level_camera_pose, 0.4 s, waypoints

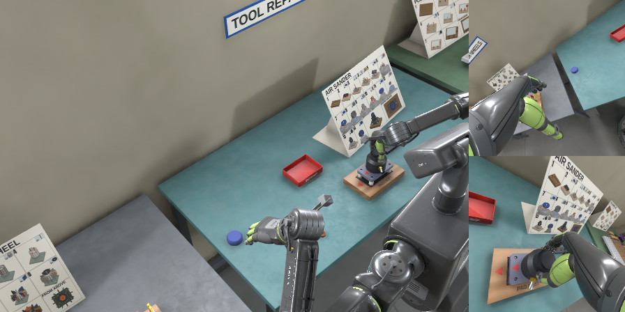R 407 1271 1280, 1 100 1, -9 -1 100, 46, tips 15 17 124, 24 78 125, 6 78 125, -10 41 64, -21 39 58. L 7 1018 715, 0 100 0, 72 0 -69, 96, tips 15 12 123, 21 -106 124, 4 -106 125, -13 -107 122, -28 -104 102. Base. Camera 2266, -7 69 72, 100 10 0
R602818570501600501491499600046t500500500i500500500m500500500r500500500l500500500 L502755429500600500572500431096t500500500i500500500m500500500r500500500l500500500 B500500500

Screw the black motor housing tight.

R602818570500600501567499574031t502522496i499489499m499486497r500500496l501500497 L501755429
